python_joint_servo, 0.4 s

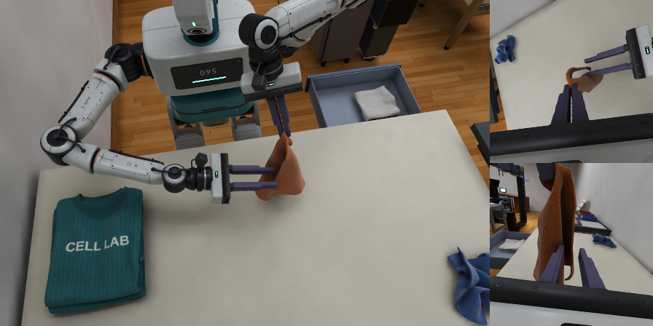R joints 93 35 -101 104 -3 15 -89, 465 121 1016, 10 98 -17, 99 -10 0, 32. L joints 155 28 -113 102 -57 94 51, 407 160 1154, 35 20 -91, -14 -95 -26, 4. Torso joints 278. Base. Camera 843 -6 1871, -45 7 -89, 18 98 -2
right.servo_j([1.617, 0.606, -1.758, 1.818, -0.059, 0.258, -1.557])
right.gripper.move(0.032)
left.servo_j([2.714, 0.490, -1.969, 1.783, -0.999, 1.647, 0.893])
left.gripper.move(0.004)
torso.move(0.278)
base.move(0.000, 0.000, 0.000)

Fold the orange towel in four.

right.servo_j([1.565, 0.578, -1.744, 1.797, -0.074, 0.241, -1.584])
left.gripper.move(0.006)
